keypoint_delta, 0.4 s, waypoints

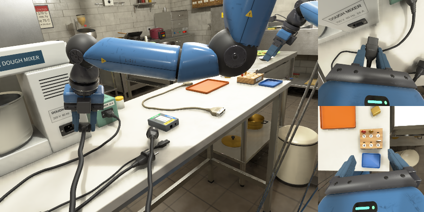R 492 209 1014, -39 86 33, 64 -1 77, 94. L -240 253 550, -29 93 23, 94 23 26, 33. Base. Camera 343, -4 37 93, 99 11 0

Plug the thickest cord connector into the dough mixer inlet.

R500500500 L485523485453473531520494536 B500500500
